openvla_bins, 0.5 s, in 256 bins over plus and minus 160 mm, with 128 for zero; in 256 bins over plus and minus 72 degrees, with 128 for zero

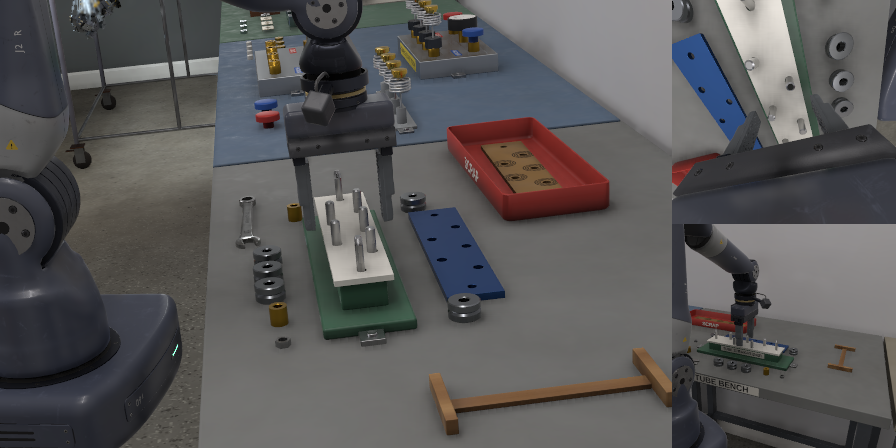R 13 -12 1182, 10 94 33, -99 12 -6, 72. Base. Camera 454, -9 -94 -34

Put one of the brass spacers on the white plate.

100 81 178 129 128 128 73 128 128 128
